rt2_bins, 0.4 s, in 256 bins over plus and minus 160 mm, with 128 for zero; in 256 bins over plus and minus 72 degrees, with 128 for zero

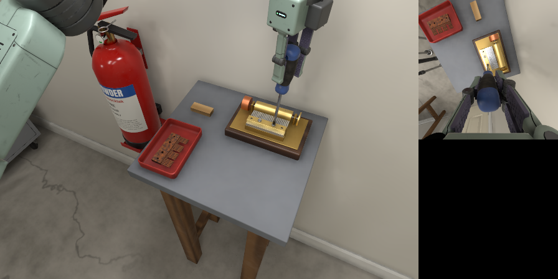R 549 -493 219, 0 0 -100, 74 -68 0, 28. Base. Camera 116 -397 547, 62 8 -78, 7 -100 -5

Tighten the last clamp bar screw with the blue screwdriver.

0 128 128 128 128 128 87 255 128 128 128
